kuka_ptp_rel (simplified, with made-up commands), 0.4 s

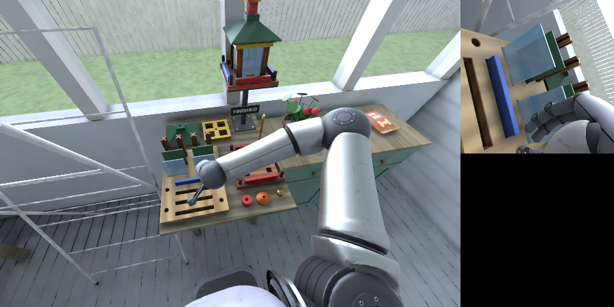R joints 108 36 59 126 -133 -65 82, 449 -27 908, 7 -17 -98, 94 33 1, 15, tips 13 27 103, 19 55 105, 5 54 104, -8 34 54. Torso joints 773. Base. Head -15 51. Camera 124 -22 1441, 61 -17 -78, -27 -96 0

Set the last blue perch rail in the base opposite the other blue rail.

PTP_REL {A1 -6.43, A2 -15.32, A3 4.41, A4 -15.03, A5 6.09, A6 -9.74, A7 11.09}
GRIP(18.9)
SET_thumb({thumb_x -0.4, thumb_y 0.0, thumb_z 0.8})
SET_index({index_x 0.3, index_y -0.6, index_z 0.3})
SET_middle({middle_x 0.0, middle_y -0.3, middle_z 0.2})
SET_torso({t1 -1.0})
